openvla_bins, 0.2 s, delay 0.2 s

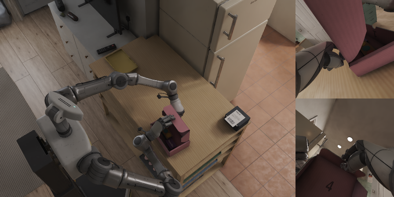R 143 122 1711, 84 -29 45, 18 -63 -76, 3, tips 17 42 134, 27 61 137, 7 61 136, -11 47 60. L 185 135 1922, 1 69 73, -52 -62 59, 0, tips 27 -85 102, 31 -119 131, 5 -43 71, -11 -40 63. Base. Camera 2549, -2 -55 -84

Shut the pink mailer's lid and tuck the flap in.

128 122 117 116 109 140 66 127 121 128 127 132 127 128 134 128 128 126 132 128 128 128 128 128 128 0 128 128 128 128 128 128 128 128 128 128 128 128 128 128 128
